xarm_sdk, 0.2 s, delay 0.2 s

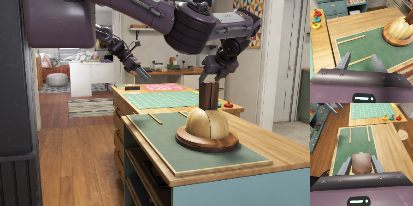R 554 32 253, 1 78 -63, 100 0 1, 55. L 418 418 219, 65 -30 -69, -42 -91 0, 61. Base. Camera 51 -925 382, 29 94 -20, 96 -29 1
right.set_servo_cartesian([554.1, 32.0, 253.4, 179.2, -51.0, 90.7])
right.set_gripper_position(425)
left.set_servo_cartesian([418.4, 417.7, 218.7, 180.0, -46.0, -25.1])
left.set_gripper_position(473)
base.move(0.0, 0.0, 0.0)

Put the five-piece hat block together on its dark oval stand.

right.set_servo_cartesian([554.1, 31.7, 247.5, 179.1, -51.0, 90.7])
right.set_gripper_position(348)
left.set_servo_cartesian([418.4, 417.7, 218.6, 180.0, -46.0, -25.0])
